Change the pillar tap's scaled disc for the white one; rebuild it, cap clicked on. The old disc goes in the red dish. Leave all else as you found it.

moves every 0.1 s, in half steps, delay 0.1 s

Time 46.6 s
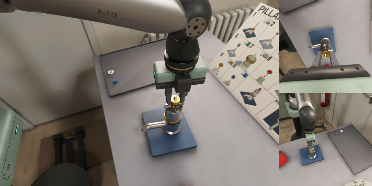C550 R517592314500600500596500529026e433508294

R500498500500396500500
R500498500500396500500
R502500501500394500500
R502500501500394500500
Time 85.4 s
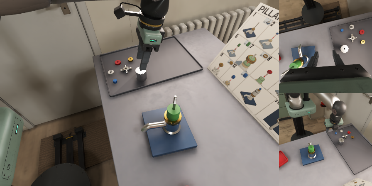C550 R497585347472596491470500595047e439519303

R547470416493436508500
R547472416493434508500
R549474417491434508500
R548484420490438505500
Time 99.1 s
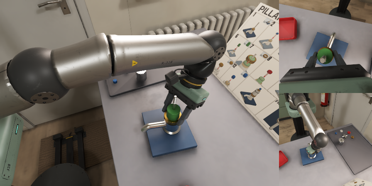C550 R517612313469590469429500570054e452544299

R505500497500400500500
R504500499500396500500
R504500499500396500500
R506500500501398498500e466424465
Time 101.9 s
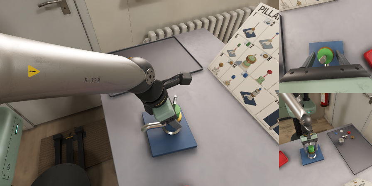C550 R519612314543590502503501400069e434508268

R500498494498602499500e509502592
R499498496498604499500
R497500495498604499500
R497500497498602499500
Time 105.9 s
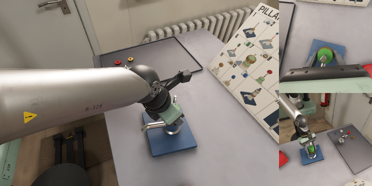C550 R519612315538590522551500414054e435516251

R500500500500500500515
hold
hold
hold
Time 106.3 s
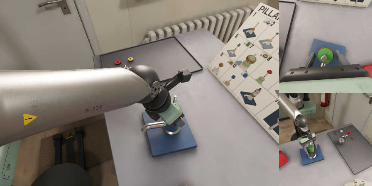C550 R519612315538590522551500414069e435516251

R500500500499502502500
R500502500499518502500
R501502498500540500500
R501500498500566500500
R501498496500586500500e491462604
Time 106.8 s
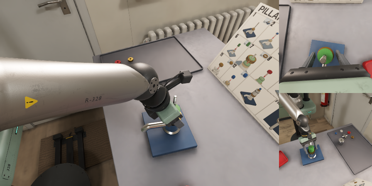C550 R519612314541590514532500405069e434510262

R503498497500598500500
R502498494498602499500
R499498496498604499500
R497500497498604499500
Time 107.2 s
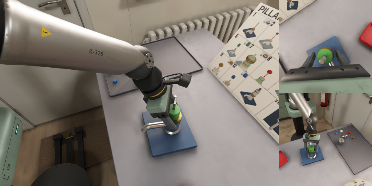C550 R519612313540590483460500408069e435509282

R497502497498604499500e531546559
R496500499500604500500
R495500496499602502500
R494502498499602502500
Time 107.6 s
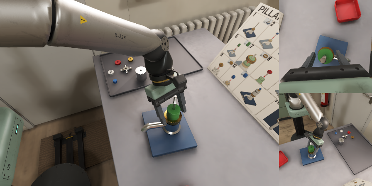C550 R518612313516590460407501464069e442520294

R496502501500602500500
R496502501500602500500
R495502503499602502500
R496502501499602502500
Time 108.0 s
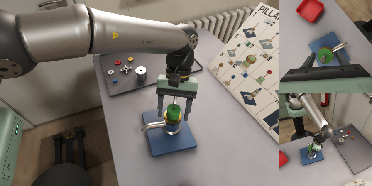C550 R517612313482590461409500541069e449537300

R498500501500586500500
R498500499500564500500
R498500499500538500500
R500502500500514500460
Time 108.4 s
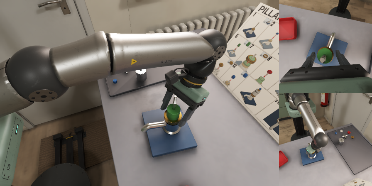C550 R516612313463590477447500584069e453548299

R500500500500502500460
R500502500500500500460
R500502500500500500490
R500502500499498502490
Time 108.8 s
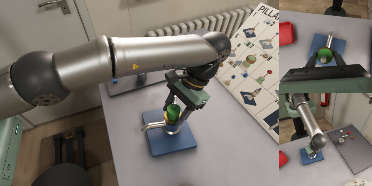C550 R516612313462590478449500586054e453548299

R500502500500484500490
R500502500500464500500
R502502499500436500500
R503502497500412500500e477430500
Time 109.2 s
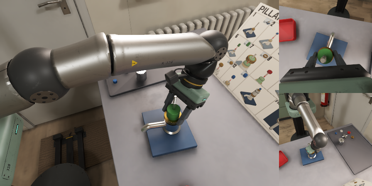C550 R517612313467590471434500575054e451543300

R505502497500400500500
R504502499500396500500
R504502499500396500500
R506502500500396500500e465424465
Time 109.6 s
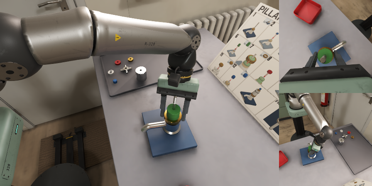C550 R517612313496590456400500509054e444525298

R506502502500398500500
R506502502500398500500
R503502503502398501500
R503502503502398501500
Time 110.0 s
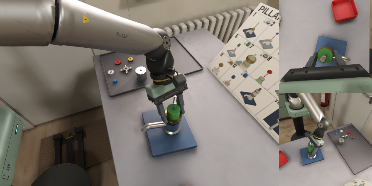C550 R518612313529590466424500435054e437511288

R503502505500398500500
R503502505500398500500e487484415
R501502504499400502500
R501502504499402502500
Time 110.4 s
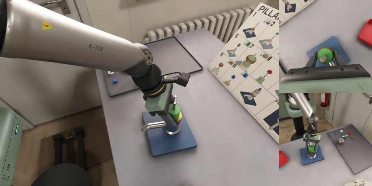C550 R519612314544590496492500400054e433507270

R499502504499416502500
R499502504500434500500
R499502502500460500500
R500502500500484500500
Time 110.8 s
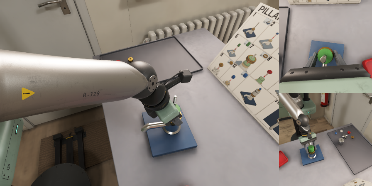C550 R519612314539590521548500412054e435515252

hold
hold
R500502500499500502515
hold
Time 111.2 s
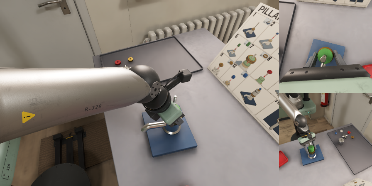C550 R519612315538590523551500414063e435515251

hold
hold
R500500500500506500500
R500500500500524500500
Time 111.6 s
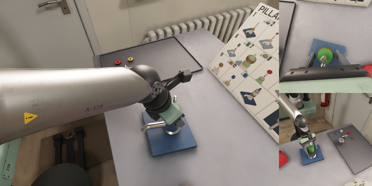C550 R519612314538590522550500413069e435515252

R501500498500548500500
R501498498500572500500e488458592
R501498496500590500500
R501498496498600499500
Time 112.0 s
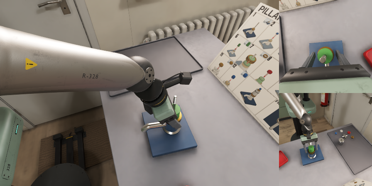C550 R519612314543590501502501400069e433507270

R501498496498604499500
R499498496498604499500
R497500495498602499500e527538564
R497502497498602499500
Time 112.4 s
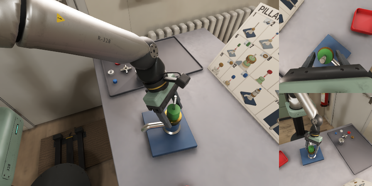C550 R518612313532590470431501428069e436511287

R497502497499604502500
R496500501499604502500
R496500499500602500500
R494502500498602499500
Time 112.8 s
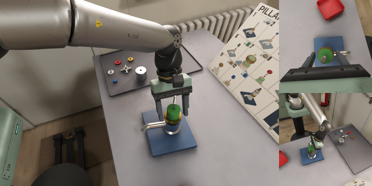C550 R518612313501590457400500499069e444525298

R494502500500602500500
R495502503500602500500
R498500501499598502500
R499502502499580502500
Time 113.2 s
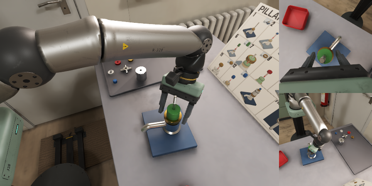C550 R517612313470590468428500569069e451543300

R498502499500558500500
R498500499500530500500
R500500500500508500460
R500502500500500500460
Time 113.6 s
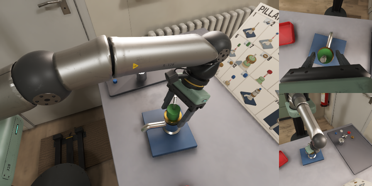C550 R516612313462590478449500586060e453549299

R501500498500500500460
R500500500500500500490
R500500500500496500490
R500500500500478500490
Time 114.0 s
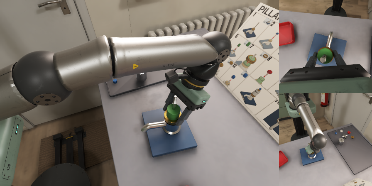C550 R517612313463590477448500586054e453549299

R501500498500454500500
R501500498500428500500e485444502
R503500497500408500500
R503500497500398500500
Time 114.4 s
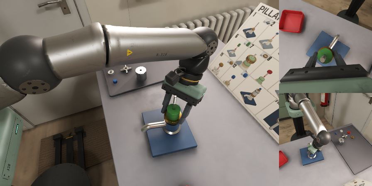C550 R517612313479590462413500549054e449537300

R504500499500398500500
R504500499500398500500
R504500499500398500500
R506500502500398500500
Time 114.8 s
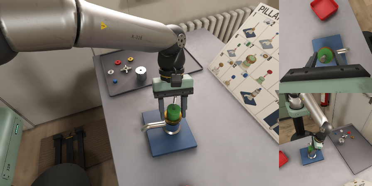C550 R518612313512590458404500473054e441520296

R506500502500398500500e468442447
R506500502500398500500
R503500503500398500500
R503500503499398502500
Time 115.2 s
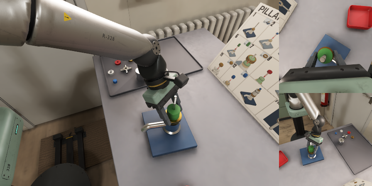C550 R519612313539590478451500413054e434508284

R503500505499398502500
R501500504500402500500
R501500504500408500500
R499500504500422500500
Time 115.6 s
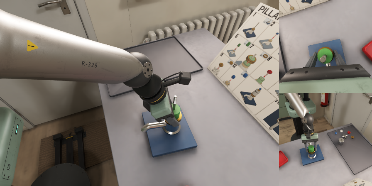C550 R519612314543590511524500403054e433509263

R499500502500440500500
R499500502500464500500
hold
hold
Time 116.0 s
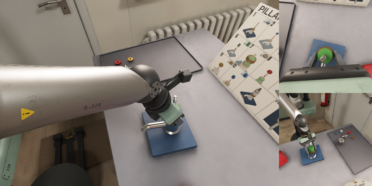C550 R519612314538590523551500414054e435515252

R500500500500500500515
hold
hold
hold
R500500500500502500500
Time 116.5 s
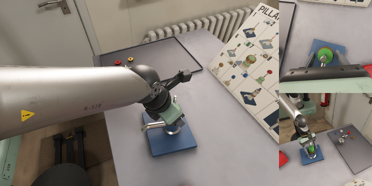C550 R519612315538590523551500414069e435515252

R500500500500518500500e498488520
R501500498500540500500
R502500499500566500500
R501500496500586500500
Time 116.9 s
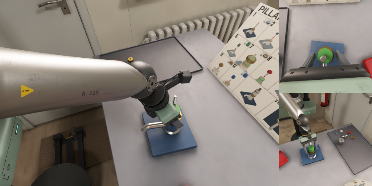C550 R519612314542590511524501403069e433509263

R501498496498596499500
R502498494498602499500e508502594
R499498496498604499500
R497500495499604502500
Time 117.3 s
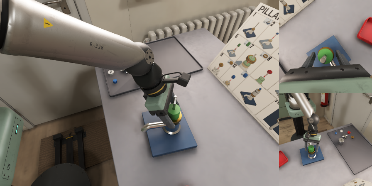C550 R519612313538590479451501413069e434508283

R497500497499604502500
R497502497498604501500
R494502498498602499500
R494502500500602500500
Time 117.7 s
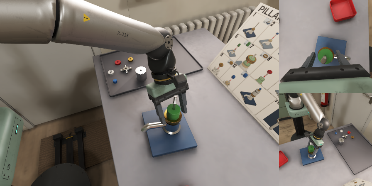C550 R518611313512590458404500473069e441519296

R496500499500602500500
R496502501499602502500
R496502501499602502500
R497502503500602500500
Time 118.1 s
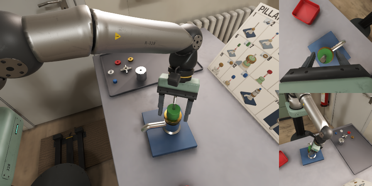C550 R517612313478590462413500550069e449537301

R498500501500586500500
R498500499500564500500
R498502499500538500500
R498502499499514502460
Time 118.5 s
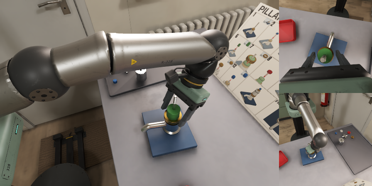C550 R516612313463590477448500585069e453548299

R500500500499502502460
R500500500500500500490
R500500500500500500490
R500500500500500500490
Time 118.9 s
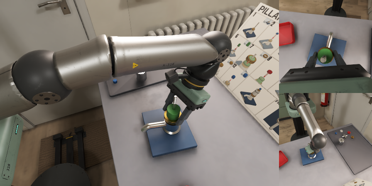C550 R516612313462590478449500586054e453549300

R500500500500484500500
R502500501500462500500
R502500499500436500500e483452501
R502500499501412498500
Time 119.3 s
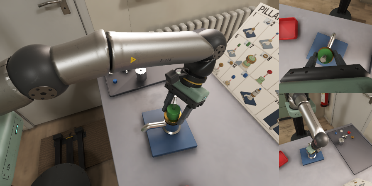C550 R517611313469590468428500569054e451543300

R504500499500400500500
R504500499500398500500
R504500499500396500500
R506500502500396500500
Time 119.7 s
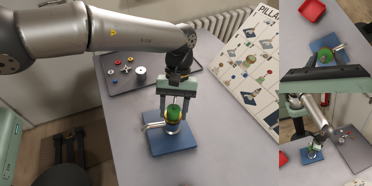C550 R518611313501590456400500499054e444525299

R506500502500396500500
R506500502500396500500
R503500503502398501500e469448441
R503500503502400501500
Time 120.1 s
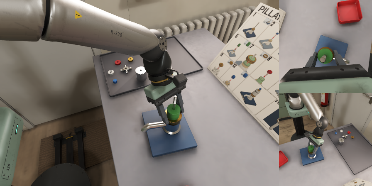C550 R518611313532590469431500428054e436511289

R503500505500398500500
R501502504500398500500
R501502504499402502500
R499502504499406502500
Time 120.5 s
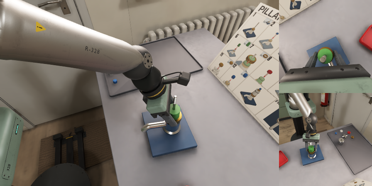C550 R519611314544590500501500400054e432506272

R499502504499416502500
R499502504500434500500
R499500502500458500500
R500500500500482500500
